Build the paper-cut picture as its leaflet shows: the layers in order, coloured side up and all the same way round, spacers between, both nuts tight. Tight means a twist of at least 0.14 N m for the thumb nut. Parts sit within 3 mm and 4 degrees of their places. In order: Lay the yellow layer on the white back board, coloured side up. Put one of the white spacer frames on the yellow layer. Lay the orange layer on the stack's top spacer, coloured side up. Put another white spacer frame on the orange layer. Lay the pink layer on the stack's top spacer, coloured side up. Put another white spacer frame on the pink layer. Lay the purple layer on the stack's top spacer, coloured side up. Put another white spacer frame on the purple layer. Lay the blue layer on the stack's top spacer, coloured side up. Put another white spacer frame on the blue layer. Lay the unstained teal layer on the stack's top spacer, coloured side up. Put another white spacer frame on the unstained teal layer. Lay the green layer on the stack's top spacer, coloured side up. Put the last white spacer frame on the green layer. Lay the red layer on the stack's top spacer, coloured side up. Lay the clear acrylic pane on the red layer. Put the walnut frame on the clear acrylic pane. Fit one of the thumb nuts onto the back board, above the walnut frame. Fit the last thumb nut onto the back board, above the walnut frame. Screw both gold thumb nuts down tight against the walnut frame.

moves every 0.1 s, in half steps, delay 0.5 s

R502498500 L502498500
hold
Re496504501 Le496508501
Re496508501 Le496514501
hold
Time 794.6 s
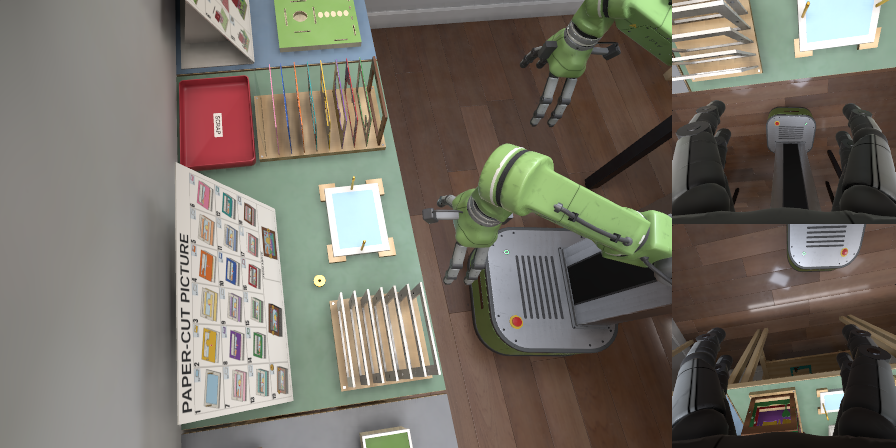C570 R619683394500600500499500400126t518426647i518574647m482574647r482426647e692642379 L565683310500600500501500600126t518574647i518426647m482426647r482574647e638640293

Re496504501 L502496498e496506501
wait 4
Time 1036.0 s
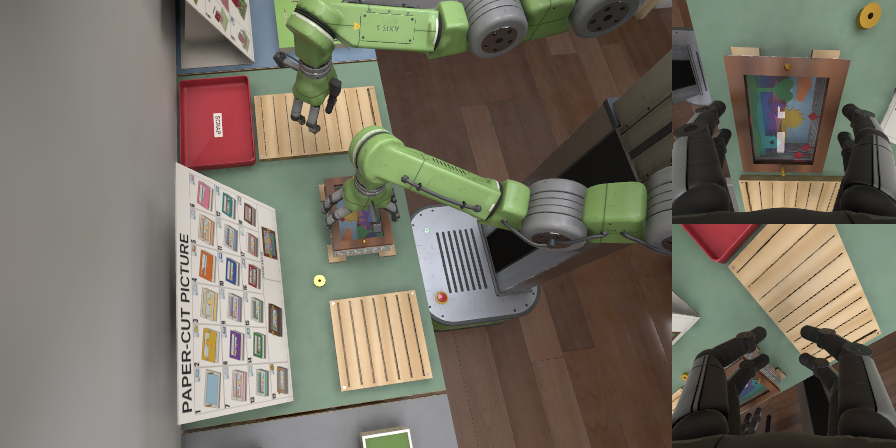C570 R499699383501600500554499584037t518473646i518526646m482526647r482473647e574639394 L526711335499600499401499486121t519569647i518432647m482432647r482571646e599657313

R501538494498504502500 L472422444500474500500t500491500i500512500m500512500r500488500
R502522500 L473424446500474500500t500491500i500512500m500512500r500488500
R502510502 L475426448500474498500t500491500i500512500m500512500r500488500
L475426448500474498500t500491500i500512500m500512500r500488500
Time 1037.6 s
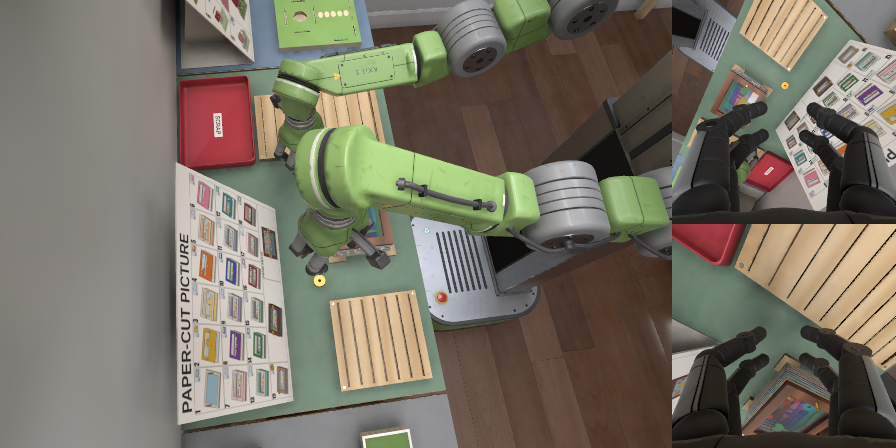C570 R493715370500600499574500568037t518473646i518526646m482526647r482473647e569643389 L507656299500600500426500433042t518533647i518475646m482475646r482526646e579621301

Lt500501500
hold
B503500500
B511500500
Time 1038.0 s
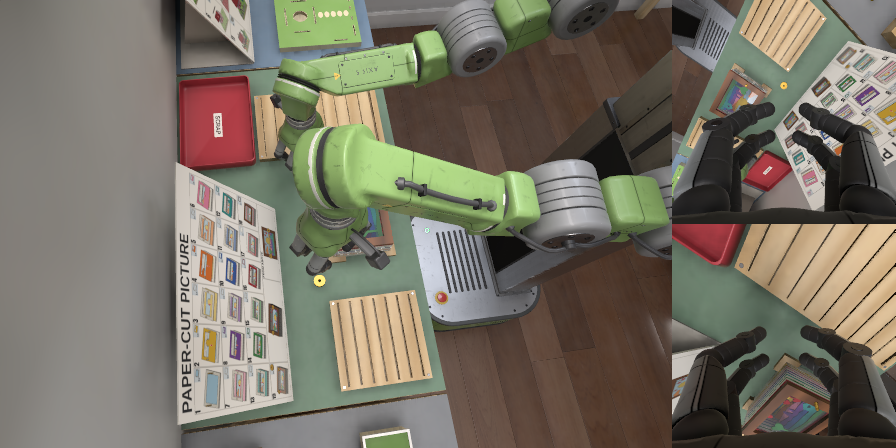C570 R494715370500600499574500568037t518473646i518526646m482526647r482473647e569643389 L507655298500600500426500432029t518524646i518480646m482480646r482520646e579621301

B521500500
B531500500
R494504499 B539500500
B543500500
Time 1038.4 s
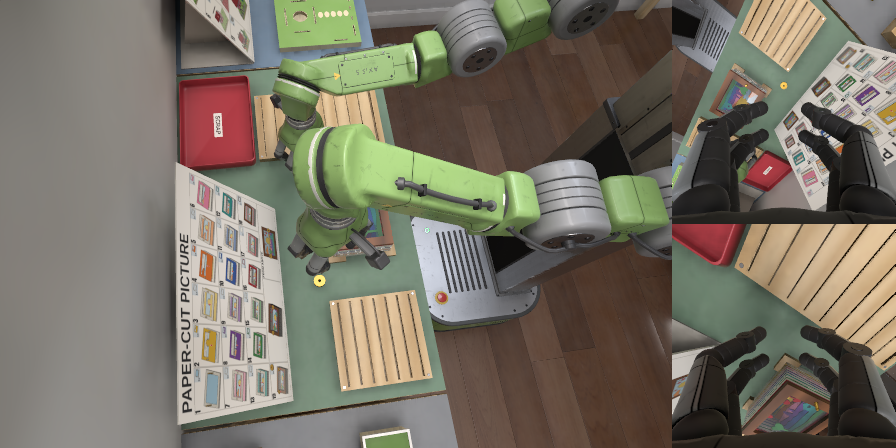C570 R493715370500600499574501568037t518473646i518526646m482526647r482473647e568643389 L507655298500600500426500433036t518526647i518474647m482474647r482526646e579621301

B542501500
B539501500
B532500500
B522500500
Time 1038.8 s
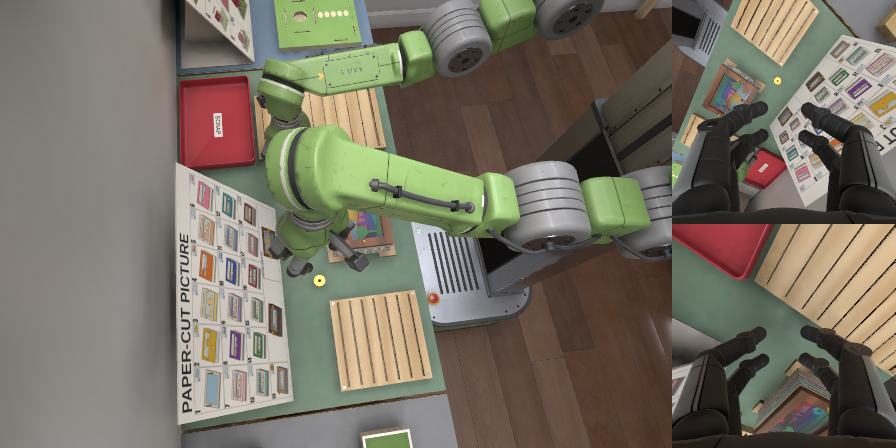C570 R482715369500600499574501568037t518473646i518526646m482526647r482473647e556643387 L495655297500600500426499433036t518526647i518474647m482473647r482526646e566621300

B511500500
hold
B500500500
B502500500
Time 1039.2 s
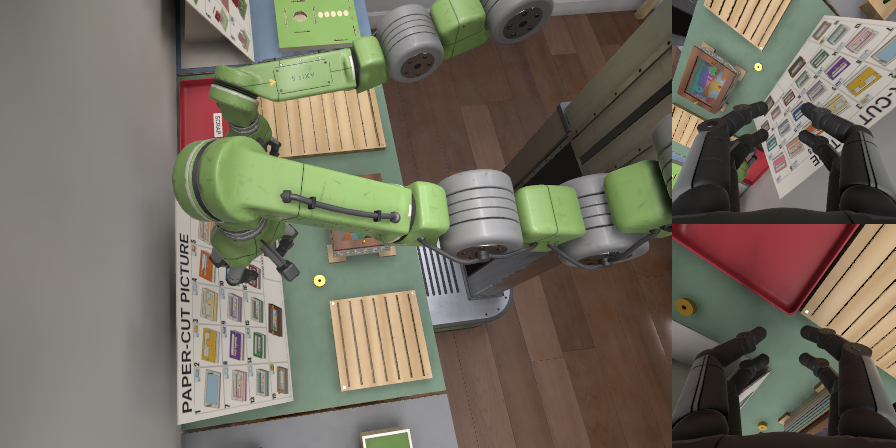C570 R464716366500600499574500568037t518473646i518526646m482526647r482473647e540643385 L477656294500600500426500433036t518526647i518474647m482473647r482526646e551621297

B503500500
B504500500
B506500500
B507500500
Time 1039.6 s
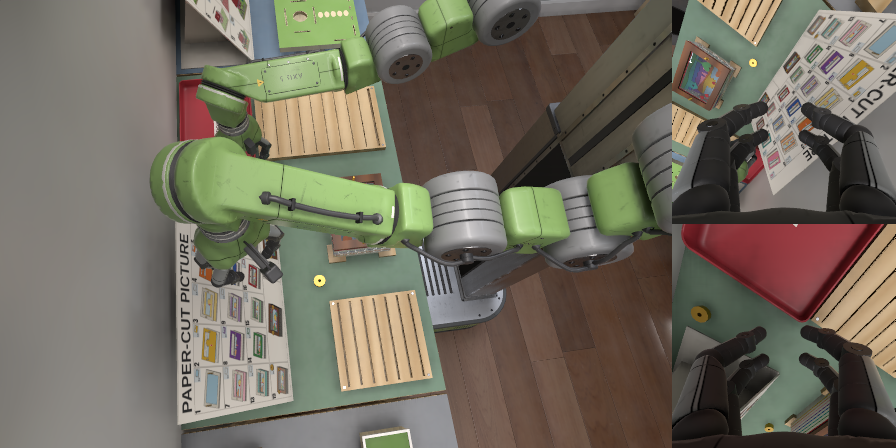C570 R462715366500600499574500568037t518473646i518526646m482526647r482473647e538643385 L475655294500600500426500433036t518526647i518474647m482473647r482526646e548620297

B507500500
B508500500
B509500500
B509500500
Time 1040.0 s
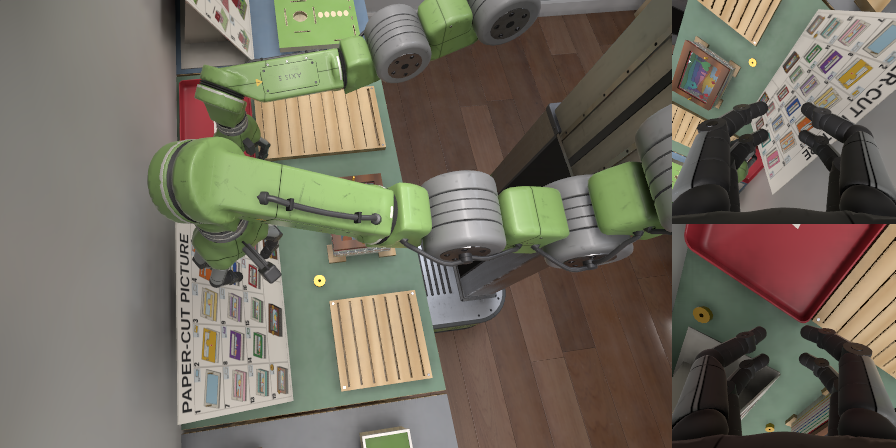C570 R460715366500600499574500568037t518473646i518526646m482526647r482473647e536643384 L474655294500600500426500433036t518526647i518474647m482473647r482526646e546621297

B509500500
B510500500
B511500500
B511500500
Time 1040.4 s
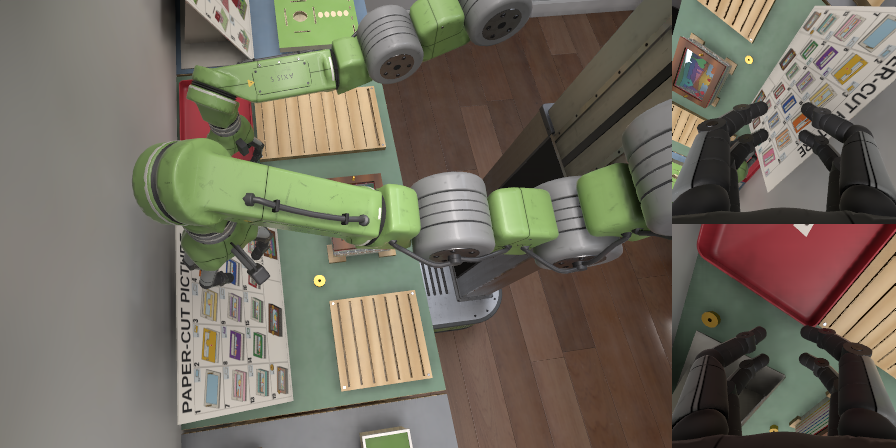C570 R457715366500600499574501568037t518473646i518526646m482526647r482473647e532643384 L470655294500600500426500433036t518526647i518474647m482473647r482526646e542621296

B511500500
B510500500
B510500500
B511500500
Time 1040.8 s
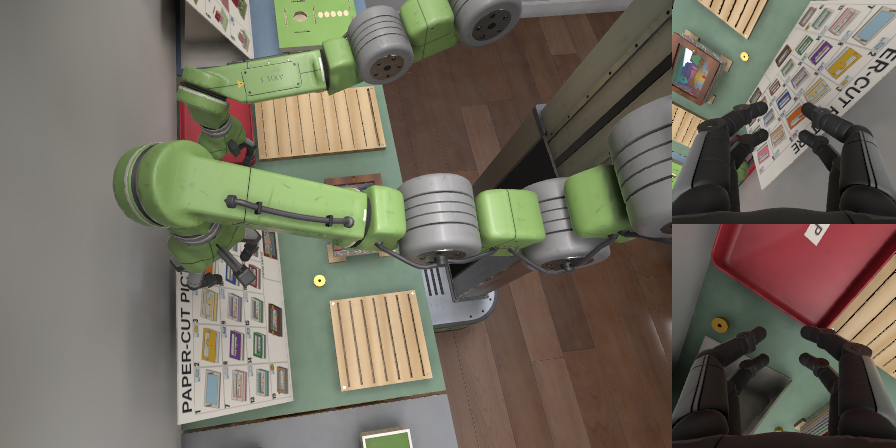C570 R452715365500600499574500568037t518473646i518526646m482526647r482473647e527643383 L466655293500600500426500433036t518526647i518474647m482473647r482526646e538621296

B511500500
B510500500
B509500500
B509500500
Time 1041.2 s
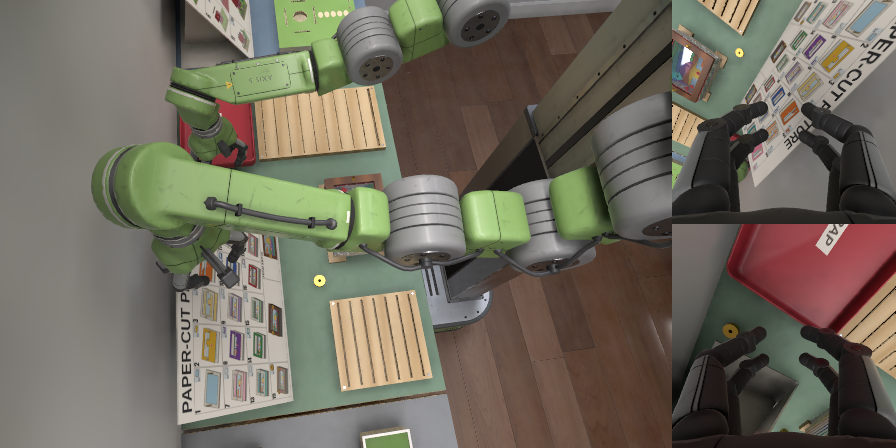C570 R448715364500600499574500568037t518473646i518526646m482526647r482473647e523643383 L461655293500600500426500433036t518526647i518474647m482473647r482526646e534621295

B508500500
B508500500
B507500500
B506500500
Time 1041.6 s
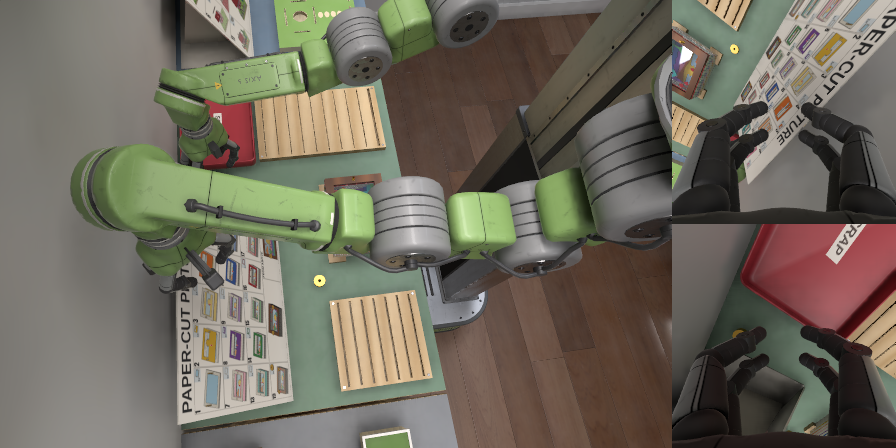C570 R443715364500600499574500568037t518473646i518526646m482526647r482473647e519643382 L457655292500600500426500433036t518526647i518474647m482473647r482526646e529621295

B505500500
B504500500
hold
B501500500
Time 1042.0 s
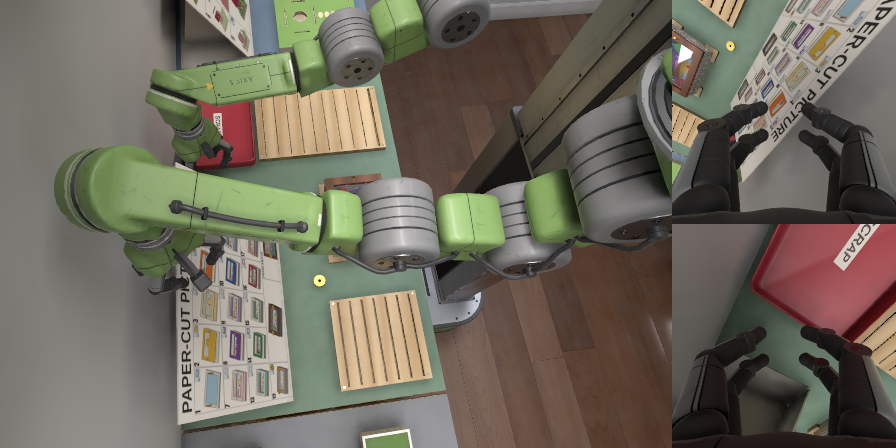C570 R440715363500600499574501568037t518473646i518526646m482526647r482473647e515643382 L454655292500600500426500433036t518526647i518474647m482473647r482526646e526621294

hold
B501500500
B502500500
B503500500
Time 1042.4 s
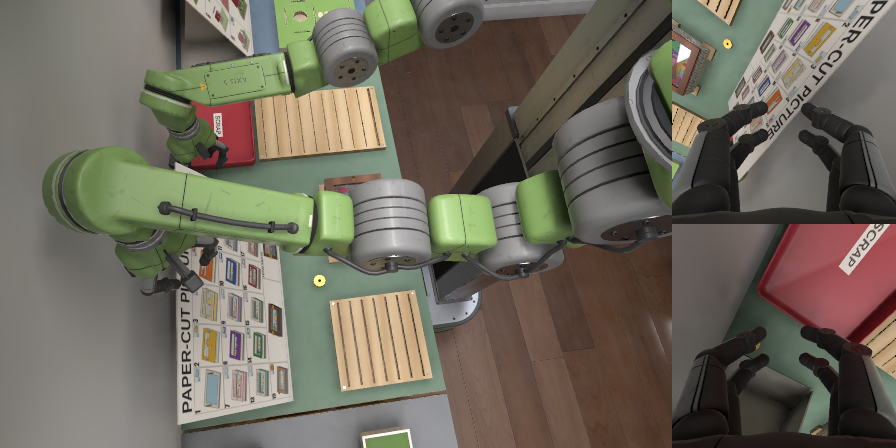C570 R439715363500600499574500568037t518473646i518526646m482526647r482473647e514643382 L452655291500600500426500433036t518526647i518474647m482473647r482526646e524621294

B503500500
B504500500
B505500500
B505500500
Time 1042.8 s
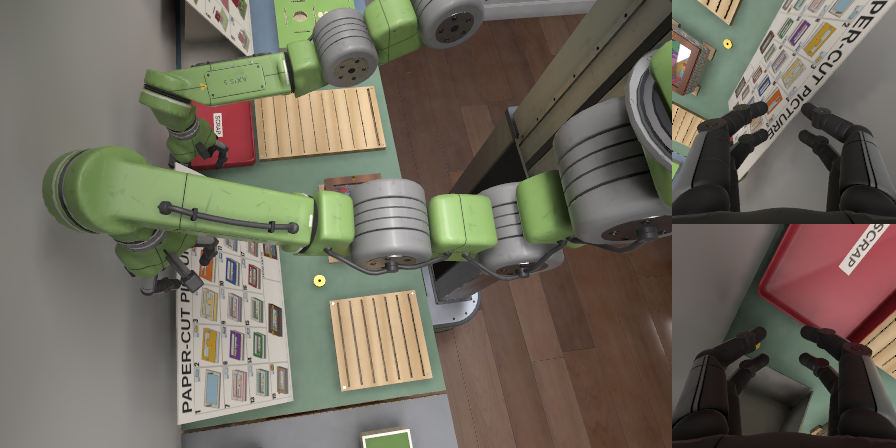C570 R438715363500600499574501568037t518473646i518526646m482526647r482473647e513643381 L452655291500600500426500433036t518526647i518474647m482473647r482526646e524621294

B504500500
B505500500
B505500500
B504501500
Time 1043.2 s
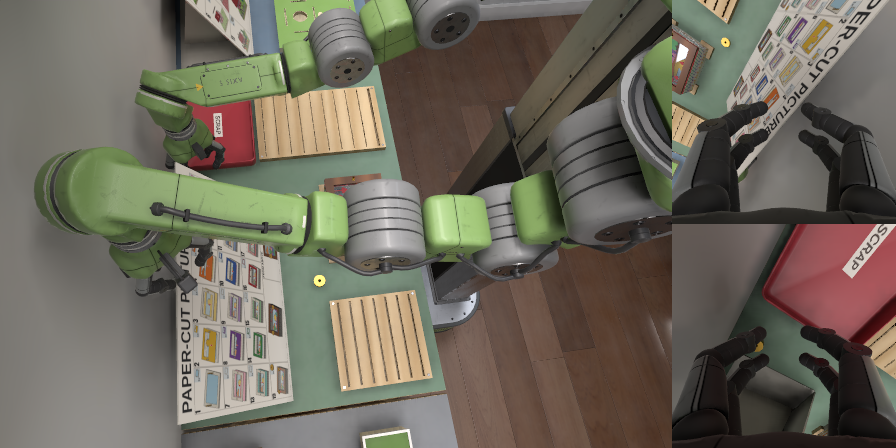C570 R436715363500600499574500568037t518473646i518526646m482526647r482473647e511643381 L450655291500600500426500433036t518526647i518474647m482473647r482526646e522621294

B503501500
hold
B501499500
hold
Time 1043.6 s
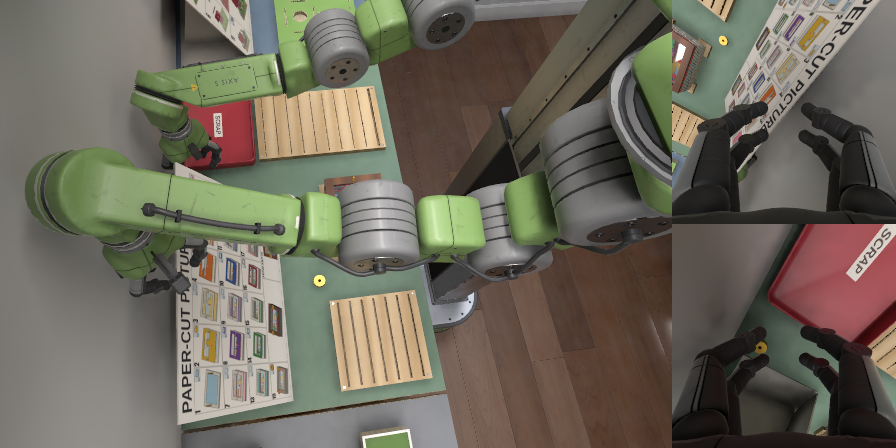C570 R435715363500600499574501568037t518473646i518526646m482526647r482473647e510643381 L448655291500600500426500433036t518526647i518474647m482473647r482526646e520621294

hold
hold
hold
R502498500
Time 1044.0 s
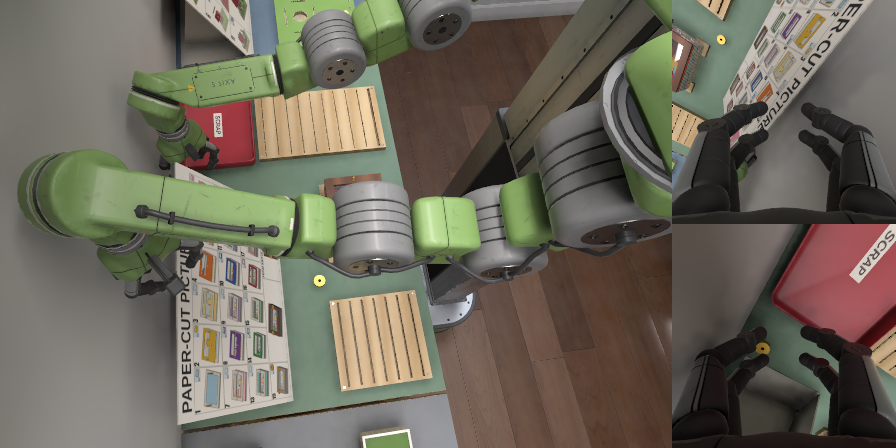C570 R434715362500600499574501568037t518474646i518526646m482526647r482473647e509643381 L447655290500600500426500433036t518526647i518474647m482473647r482526646e519621293

hold
hold
hold
hold
hold
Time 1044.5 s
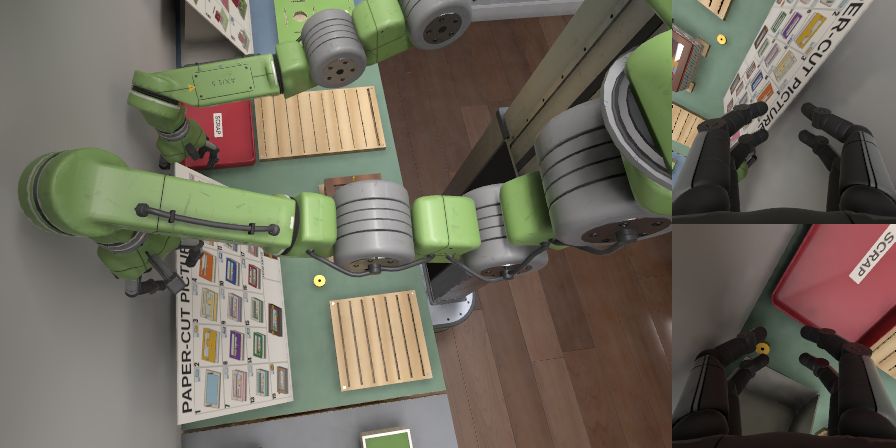C570 R434715363500600499574501568037t518474646i518526646m482526647r482473647e509643381 L447655291500600500426500433036t518526647i518474647m482473647r482526646e519621293

hold
hold
hold
hold
Rt500499501
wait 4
R506498501t500500499
R513498502500502500500t500498499i500502500m500502500r500498500
R517500503500508500500t500497499i500503500m500503500r500497500
R519502502500514500500t500498500
R516502499500524500500
R512502498500532500500
R505504497500536500500
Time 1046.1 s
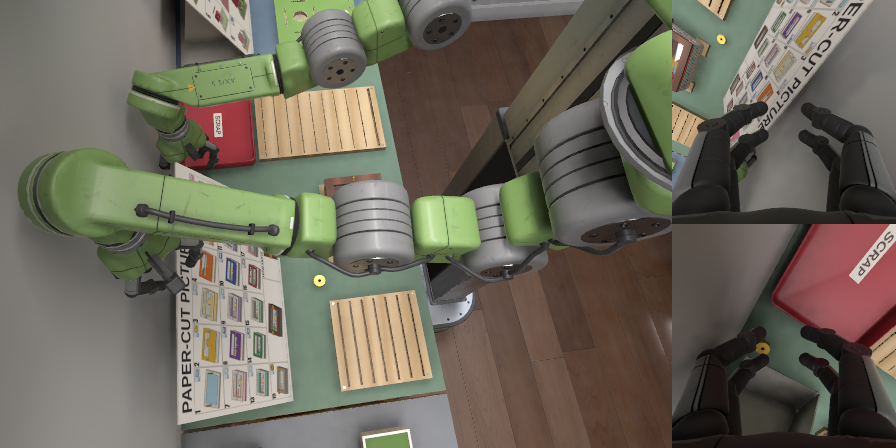C570 R434715363500600499574501568038t518473647i518527646m482526647r482473647e510643381 L447655291500600500426500433036t518526647i518474647m482473647r482526646e519621293

R505504497500538500500
R504502497500538500500
R505504497500538500500
R505504497500538500500
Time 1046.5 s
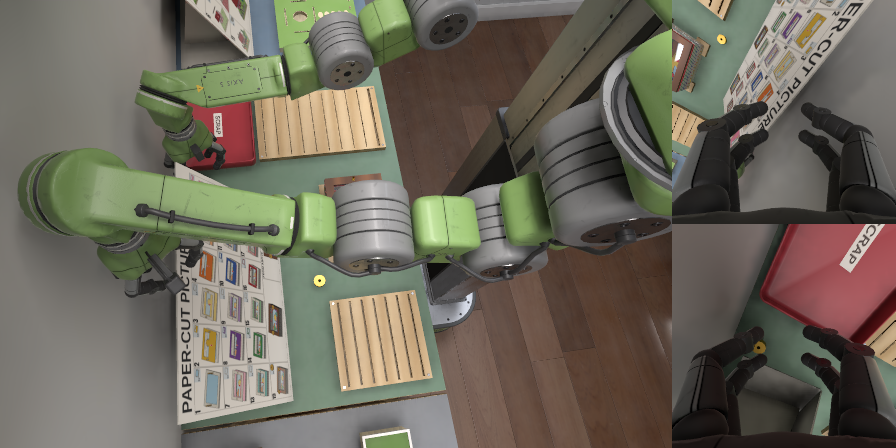C570 R437716363499600499582501557043t518471647i518529647m482529647r482471647e513645382 L447655291500600500426500433036t518526647i518474647m482473647r482526646e519621293

R505502497500536500500
R505502497500536500500
R505504497500536500500
R504504497500536500500
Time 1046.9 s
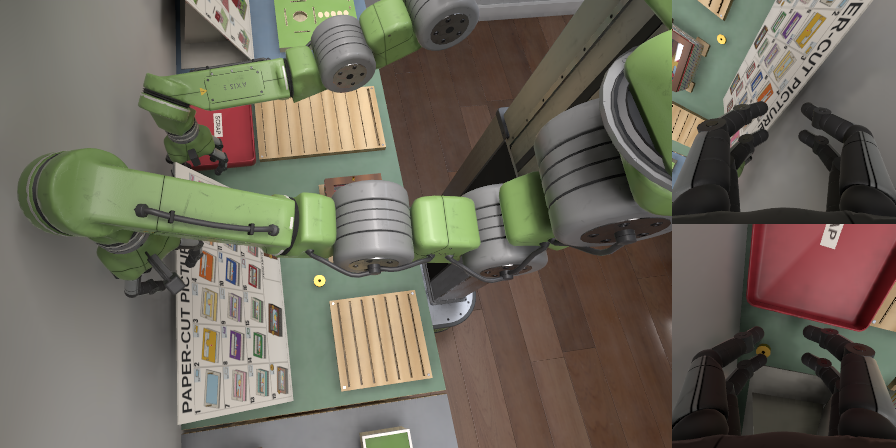C570 R438717362499600500595501532043t518471647i518529647m482529647r482470647e513647381 L447655291500600500426500433036t518526647i518474647m482473647r482526646e519621293

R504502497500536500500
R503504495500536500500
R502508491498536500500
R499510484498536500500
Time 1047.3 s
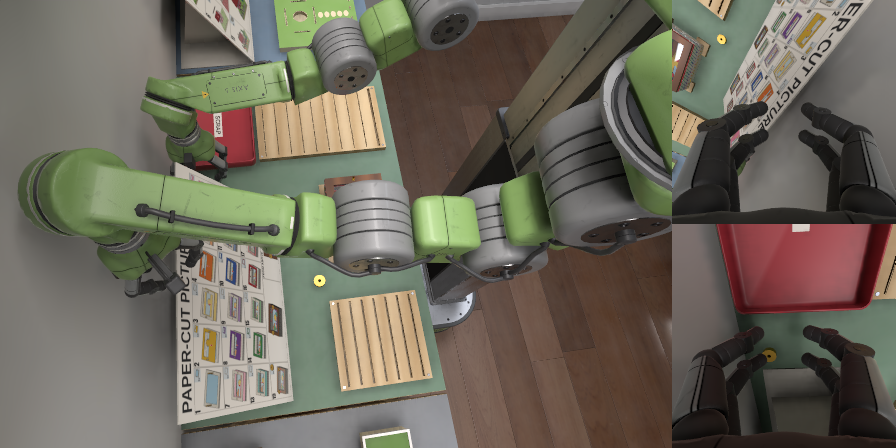C570 R439718361500600500600500504043t518471647i518529647m482529647r482470647e514648381 L447655291500600500426500433036t518526647i518474647m482473647r482526646e519621293

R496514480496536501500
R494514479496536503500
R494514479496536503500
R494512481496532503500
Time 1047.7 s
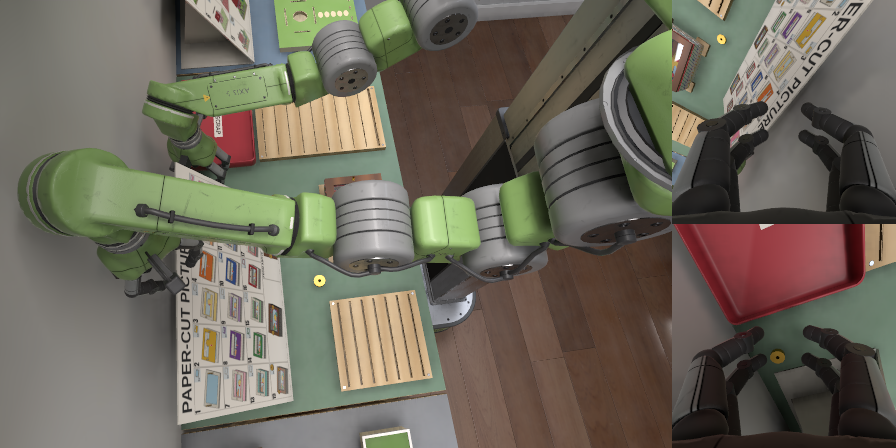C570 R439719361500600500598500481043t518471647i518529647m482529647r482470647e514648381 L447655291500600500426500433036t518526647i518474647m482473647r482526646e519621293

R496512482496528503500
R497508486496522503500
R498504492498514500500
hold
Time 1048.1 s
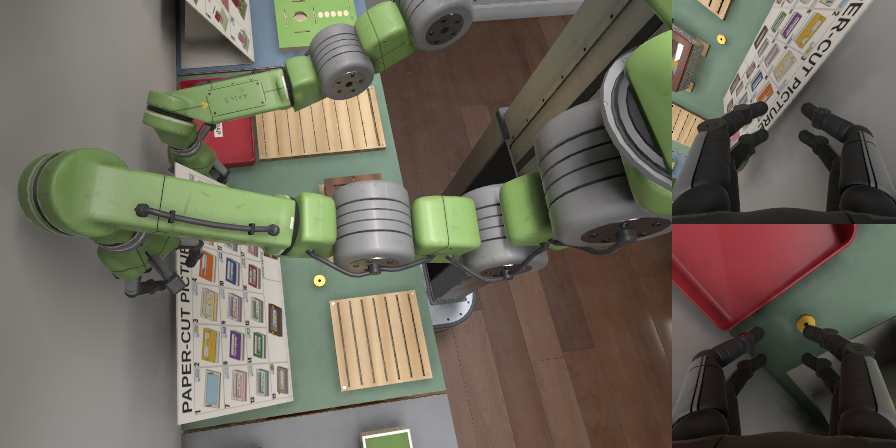C570 R438722357499600498589500455043t518471647i518529647m482529647r482470647e512649379 L447655291500600500426500433036t518526647i518474647m482473647r482526646e519621293

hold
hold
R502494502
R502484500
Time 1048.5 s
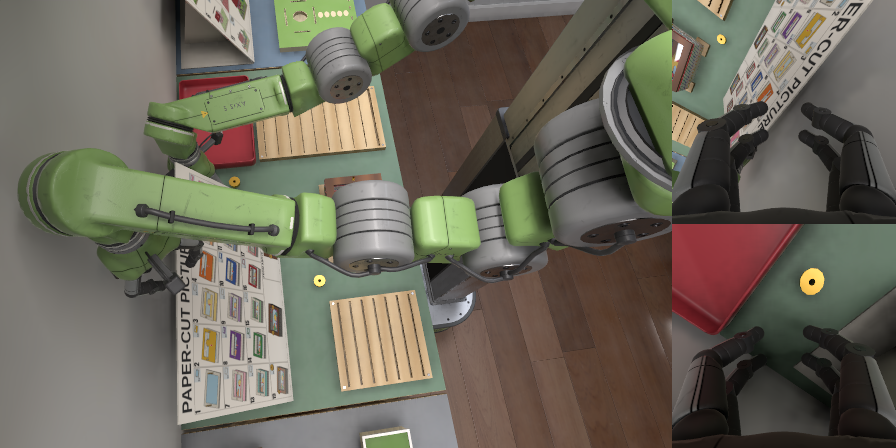C570 R436725353497600496578500437043t518471647i518529647m482529647r482470647e511649378 L447655291500600500426500433036t518526647i518474647m482473647r482526646e519621293

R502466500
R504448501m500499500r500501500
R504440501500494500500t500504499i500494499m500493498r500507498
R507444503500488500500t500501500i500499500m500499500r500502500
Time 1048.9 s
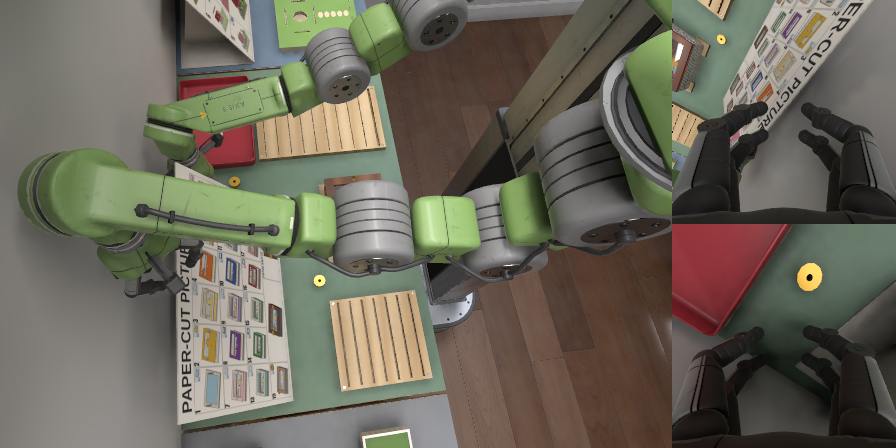C570 R436725352497600496576500435043t518471647i518529647m482529647r482470647e511649378 L447655291500600500426500433036t518526647i518474647m482473647r482526646e519621293

R511462504500480500500
R515480505502472500500
R519490504502464500500r500499500
R519494504502462500500
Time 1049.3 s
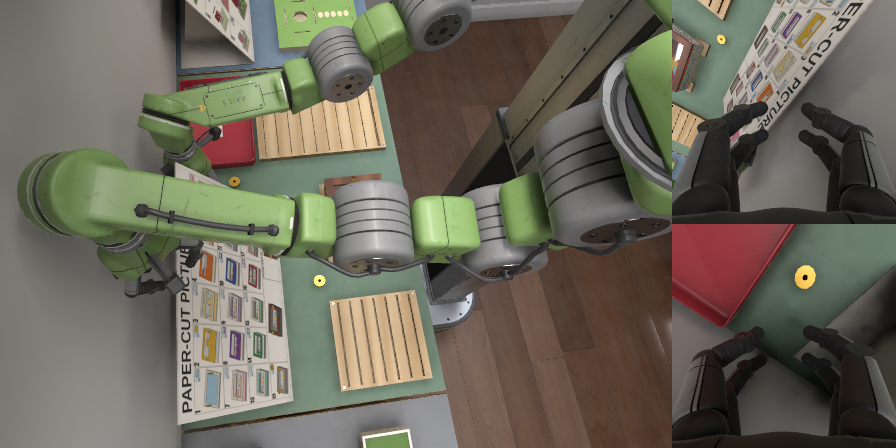C570 R436715352497600496577500436041t518471646i518528646m482527647r482472647e512648378 L447655291500600500426500433036t518526647i518474647m482473647r482526646e519621293

R519498504502462500500
R520498506502462500500
R519498504502462500500
R519498504502464500500
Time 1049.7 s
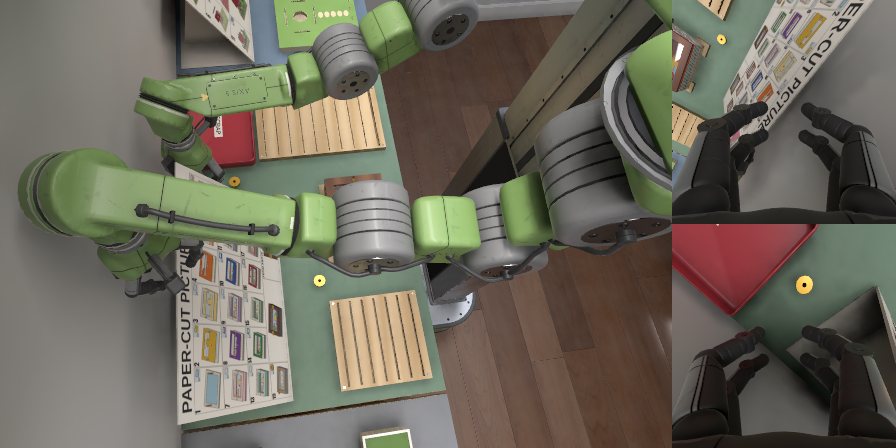C570 R439710353497600496588501453040t518472647i518528646m482528647r482473647e515648379 L447655291500600500426500433036t518526647i518474647m482473647r482526646e519621293

R519498504502464500500
R518498507500464500500
R520498506500462500500
R519496504502462500500
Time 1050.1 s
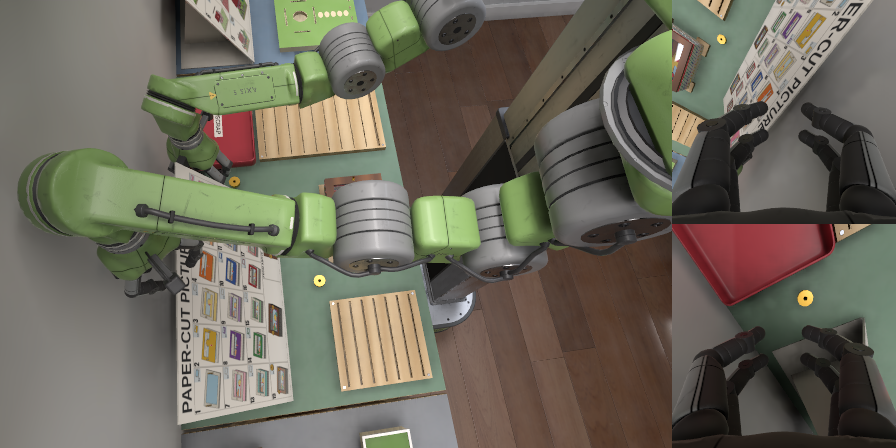C570 R443709354498600497598501480040t518472647i518528646m482528647r482472647e518648380 L447655291500600500426500433036t518526647i518474647m482473647r482526646e519621293

R519498504502462500500
R520498506502462500500
R520498506502464500500
R519498504502466500500
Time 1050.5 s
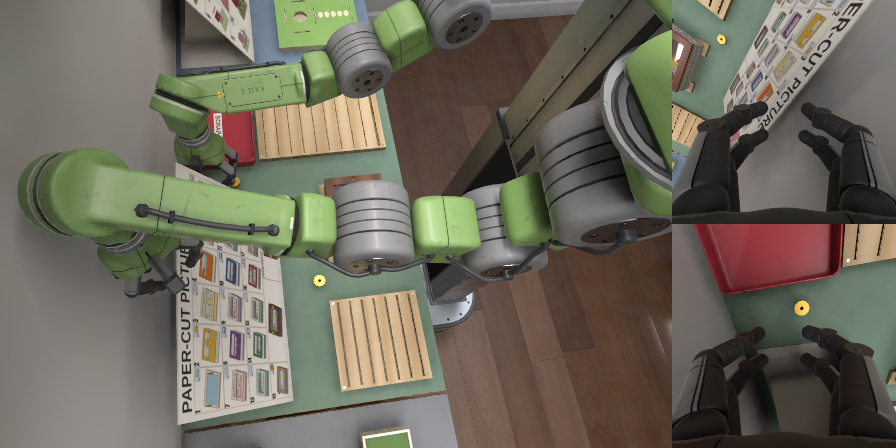C570 R446709355499600497600501507040t518472647i518528646m482528647r482472647e521649381 L447655291500600500426500433036t518526647i518474647m482473647r482526646e519621293

R517498505500464500500
R519498504500462500500
R519498504502462500500
R519500504502464500500
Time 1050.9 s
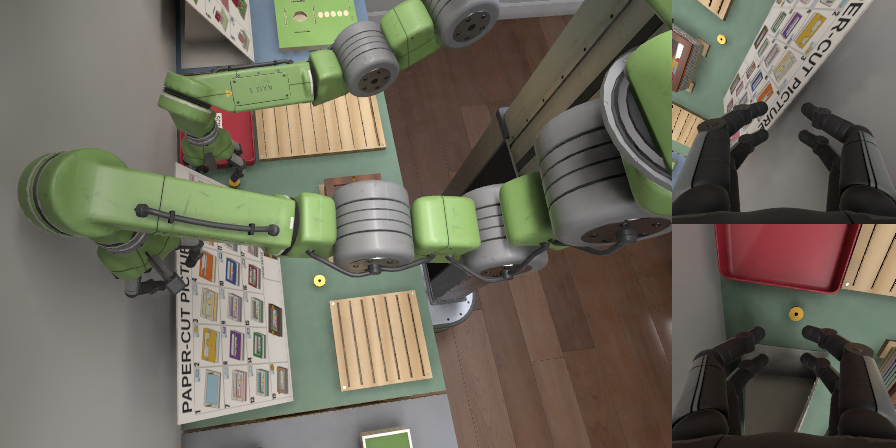C570 R450709356500600498594501535040t518472647i518528646m482528647r482472647e524649381 L447655291500600500426500433036t518526647i518474647m482473647r482526646e519621293

R517510505500470500500e511498504
R513520505500476500500e509500502
R509534502500484500500e504508501
R504546501500492502500e500512500
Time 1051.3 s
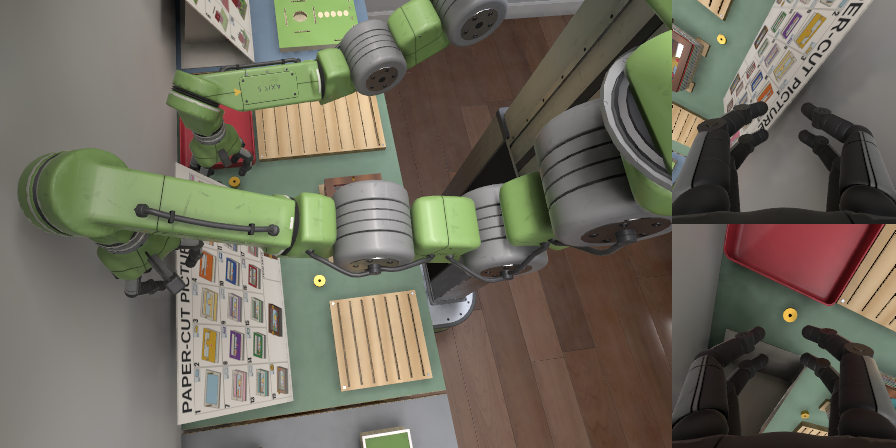C570 R453709357500600499583501556040t518472647i518528646m482528647r482472647e526649382 L447655291500600500426500433036t518526647i518474647m482473647r482526646e519621293

R502552500
R502550502
R502538502
R502522502
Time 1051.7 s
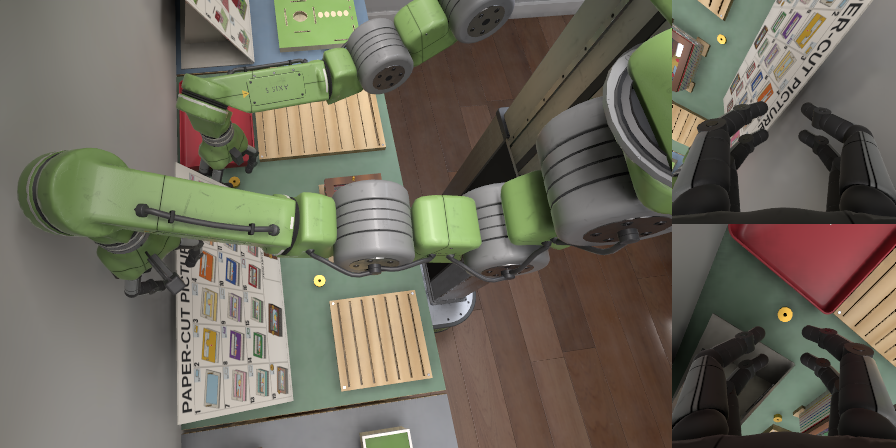C570 R456713358501600499568500573040t518472647i518528646m482528647r482472647e529649383 L447655291500600500426500433036t518526647i518474647m482473647r482526646e519621293

R502508500500500500500
hold
hold
hold
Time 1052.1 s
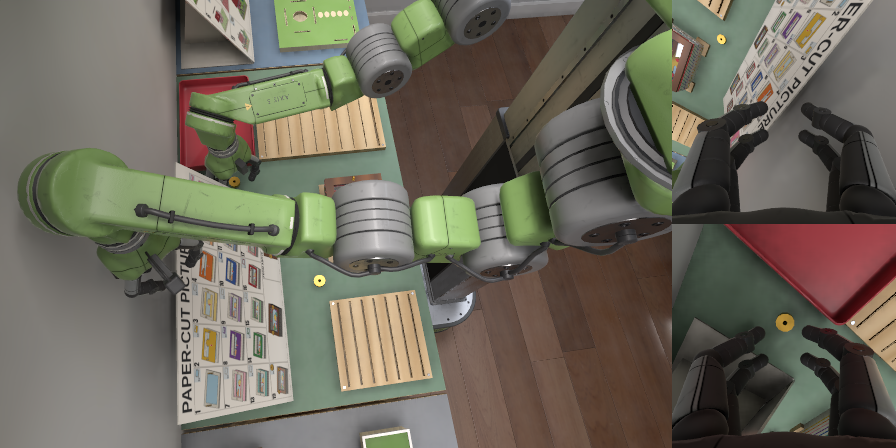C570 R456724358500600499567500574040t518472647i518528646m482528647r482472647e529652383 L447655291500600500426500433036t518526647i518474647m482473647r482526646e519621293

R502502502500506502500
R500508502500512502500
R500518502500512502500
R500524502502510500500
R502522502502506500500
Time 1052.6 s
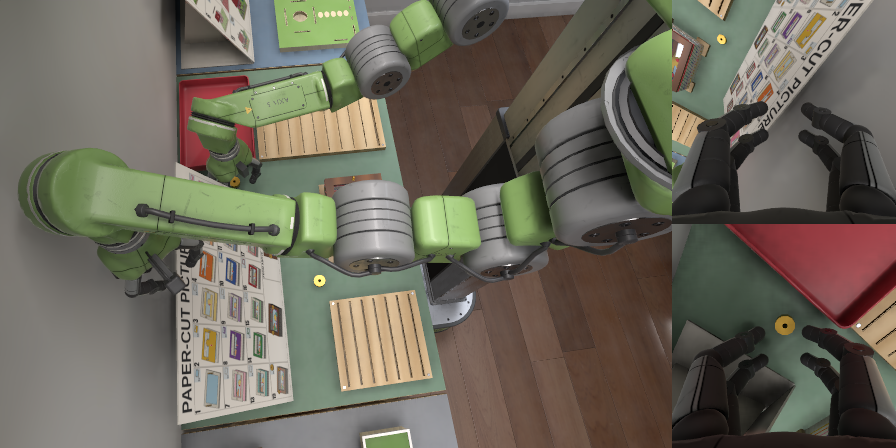C570 R456725358500600499567500574040t518472647i518528646m482528647r482472647e529652383 L447655291500600500426500433036t518526647i518474647m482473647r482526646e519621293

R502514500
R502506500
R502502502
Rt500503500i500498500m500497500r500503500
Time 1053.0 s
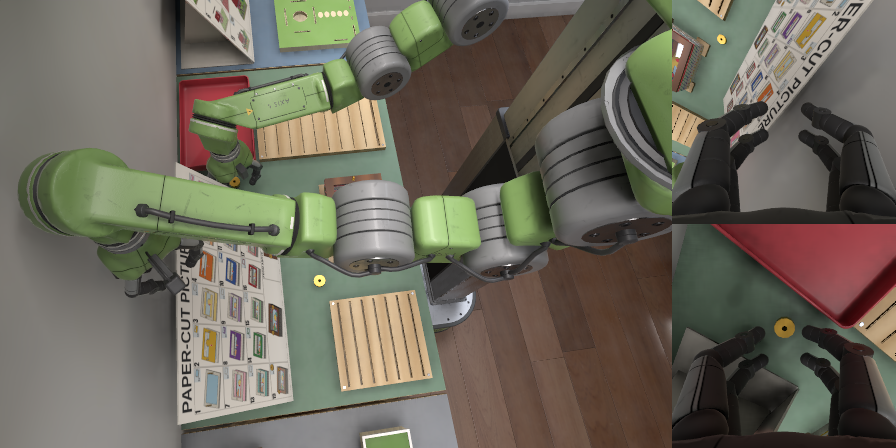C570 R456727358499600500572501570040t518472647i518528646m482528647r482472647e529653383 L447655291500600500426500433036t518526647i518474647m482473647r482526646e519621293

R502500502t500505500i500495500m500495500r500505500
Rt500505500m500495500
Rt500505500i500495500m500495500r500505500
Rt500505500i500495500m500495500r500505500
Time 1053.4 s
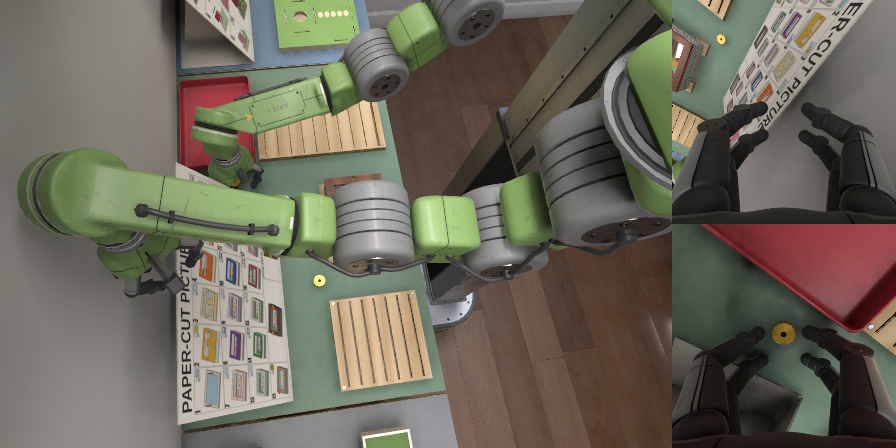C570 R456731358500600501574500568040t518472647i518528646m482528647r482473647e528654382 L447655291500600500426500433036t518526647i518474647m482473647r482526646e519621293

Rt500505500i500495500m500495500r500505500
Rt500505500i500495500m500495500r500505500
Rt500505500i500495500m500495500r500505500
Rt500499500i500501500m500495500r500505500
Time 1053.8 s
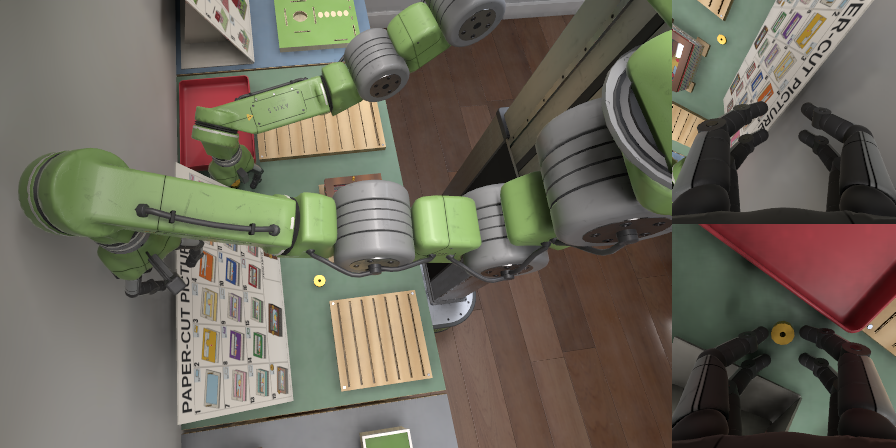C570 R456731358500600501574500568031t518477647i518524646m482524647r482477647e528654383 L447655291500600500426500433036t518526647i518474647m482473647r482526646e519621293

Rm500495500r500505500
Rm500495500r500505500
Rm500495500r500505500
Rt500501500i500499500m500495500r500505500
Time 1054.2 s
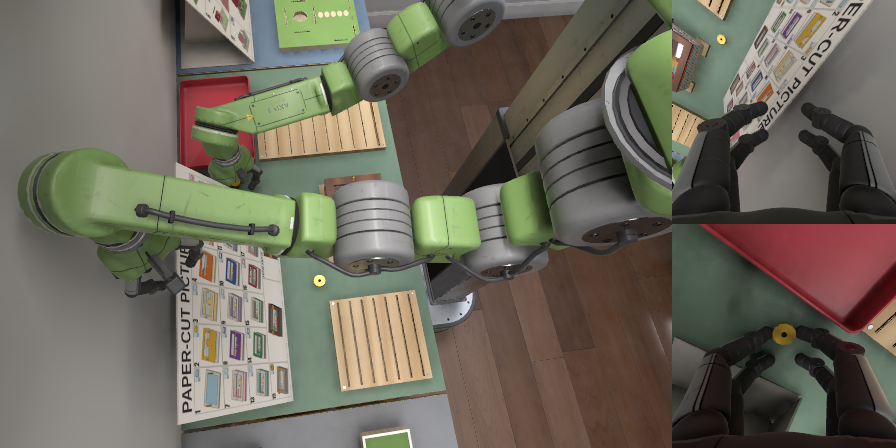C570 R456731358500600501574500568022t518482647i518520647m482519647r482482647e528654383 L447655291500600500426500433036t518526647i518474647m482473647r482526646e519621293

Rm500495500r500505500
Rm500495500r500505500
Rm500495500r500505500
Rt500502499i500498499m500499499r500501499
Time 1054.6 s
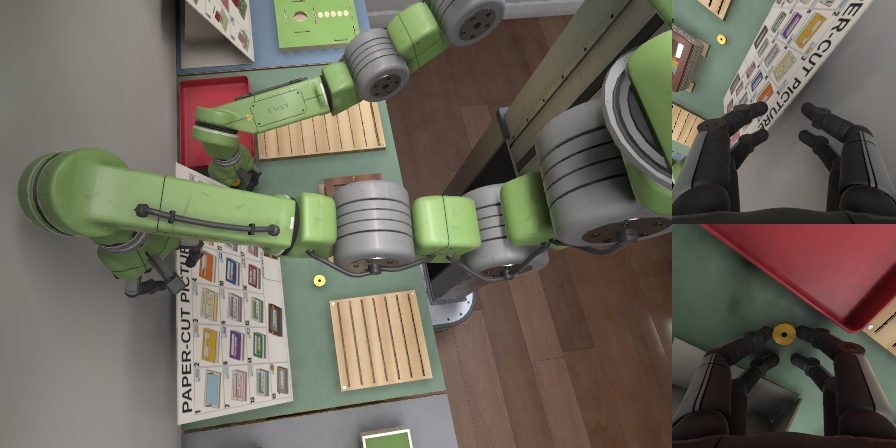C570 R456731358500600501574500568025t518480647i518521647m482514647r482488647e528654383 L447655291500600500426500433036t518526647i518474647m482473647r482526646e519621293

Rt500507498i500490497m500492496r500508496
Rt500513496i500483494m500485492r500515492
R502494500t500516494i500478491m500480489r500520489
R502484502
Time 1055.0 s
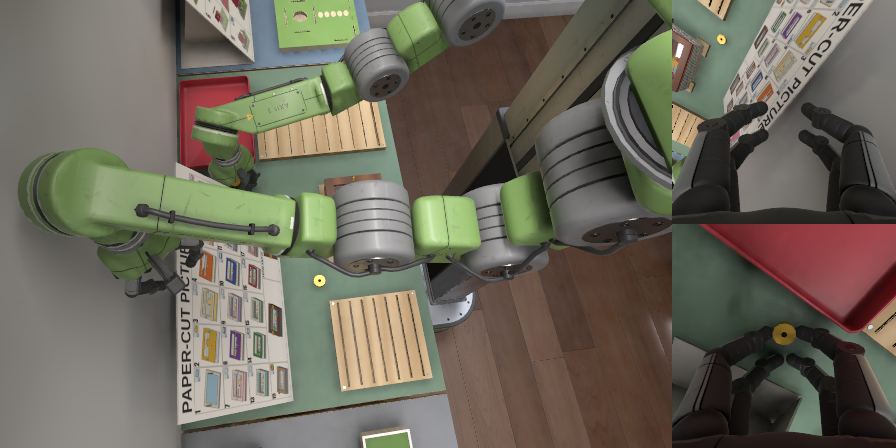C570 R456731358500600501574500568024t518481647i518520647m482509647r482493647e528654383 L447655291500600500426500433036t518526647i518474647m482473647r482526646e519621293

R500460502i500478491m500480490
R501436504r500519490
R500424512
R500426520
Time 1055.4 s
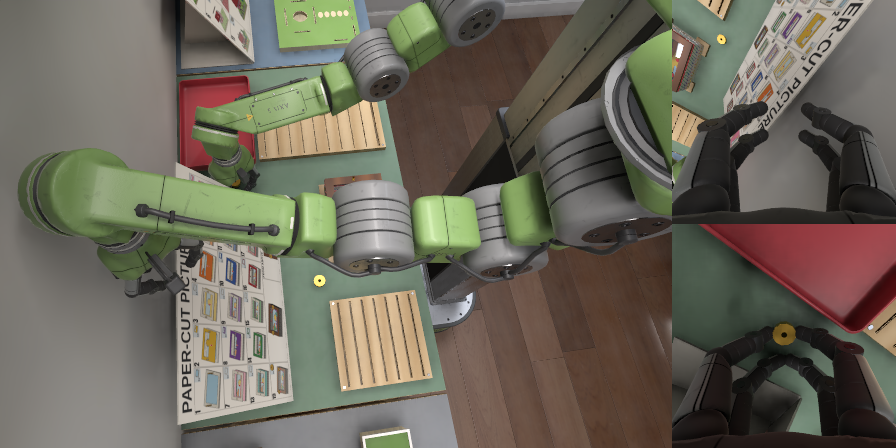C570 R456731358500600501574500568019t519483647i518519646m482507646r482495646e528654383 L447655291500600500426500433036t518526647i518474647m482473647r482526646e519621293

R498444521
R498464519
R500482512
R501492504500500500500
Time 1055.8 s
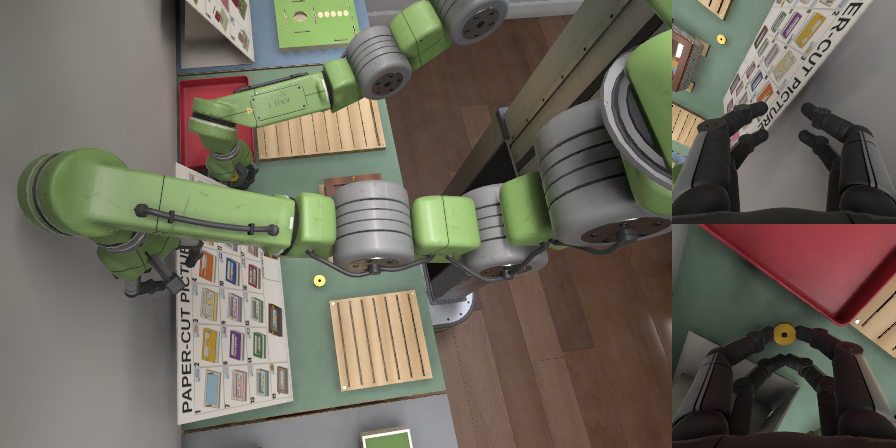C570 R456721359499600500574500568019t519484646i518518646m482506645r482496645e530651383 L447655291500600500426500433036t518526647i518474647m482473647r482526646e519621293

hold
hold
hold
B494500500
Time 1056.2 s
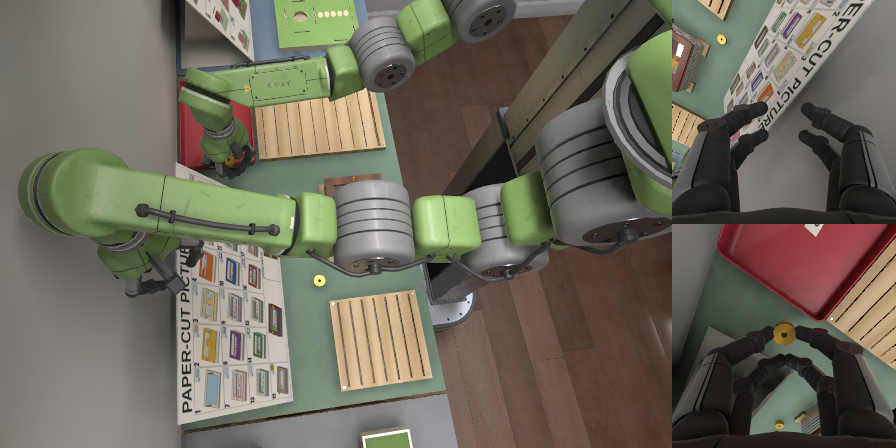C570 R455711363499600500574500568019t519484646i518518646m482506645r482496646e530649385 L447655291500600500426500433036t518526647i518474647m482473647r482526646e519621293

B483500500
B469499500
B457498500
B447498500
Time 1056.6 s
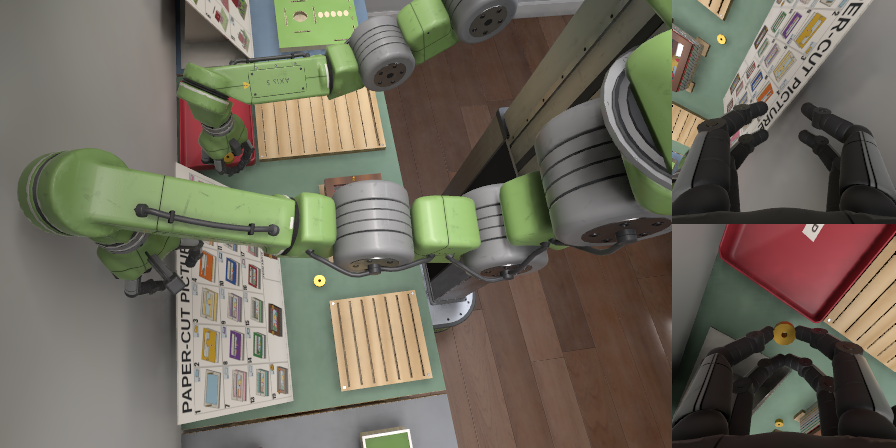C570 R455710363499600500574500568019t519484646i518518646m482506645r482496646e530649385 L447655291500600500426500433036t518526647i518474647m482473647r482526646e519621293

B440499500
B437499500
B437498500
B440498500
